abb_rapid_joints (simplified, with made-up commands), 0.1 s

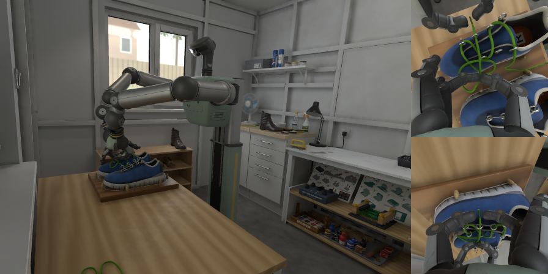R joints 107 13 -128 82 -48 40 -13, 536 -34 888, -27 24 -93, -96 0 28, 10, tips 0 -15 128, 23 98 133, 0 13 130, -23 101 131. L joints 93 30 -104 83 -61 28 124, 558 68 895, -18 -45 -87, -91 40 -1, 0, tips 0 8 130, 23 -77 145, 0 -6 131, -23 -77 145. Torso joints 713. Base. Camera 821 1224 1216, -53 -83 -17, -85 53 5
T_ROB_R: MoveAbsJ [106.7,12.9,-128.2,82.2,-47.6,39.9,-13.3], v10, fine, tool0;
T_ROB_R: g_MoveTo 9.9;
T_ROB_R: Set_thumb [0.0,-15.0,128.2];
T_ROB_R: Set_index [23.0,98.2,133.0];
T_ROB_R: Set_middle [0.0,12.6,129.7];
T_ROB_R: Set_ring [-23.0,100.7,131.0];
T_ROB_L: MoveAbsJ [92.7,30.2,-104.3,83.2,-60.9,28.1,123.8], v10, fine, tool0;
T_ROB_L: g_MoveTo 0.0;
T_ROB_L: Set_thumb [0.0,8.4,129.7];
T_ROB_L: Set_index [23.0,-77.4,145.2];
T_ROB_L: Set_middle [0.0,-6.1,131.4];
T_ROB_L: Set_ring [-23.0,-77.1,144.8];
Set_torso [713.0];
Set_base [0.0,0.0,0.0];

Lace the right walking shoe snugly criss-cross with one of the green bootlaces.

T_ROB_R: g_MoveTo 5.7;
T_ROB_R: Set_thumb [0.0,-11.0,129.2];
T_ROB_R: Set_index [23.0,103.0,129.4];
T_ROB_R: Set_middle [0.0,8.6,130.7];
T_ROB_R: Set_ring [-23.0,102.4,129.3];
T_ROB_L: g_MoveTo 0.5;
T_ROB_L: Set_thumb [0.0,-1.7,122.8];
T_ROB_L: Set_index [23.0,-77.1,145.3];
T_ROB_L: Set_middle [0.0,9.7,120.6];
T_ROB_L: Set_ring [-23.0,-78.0,144.4];
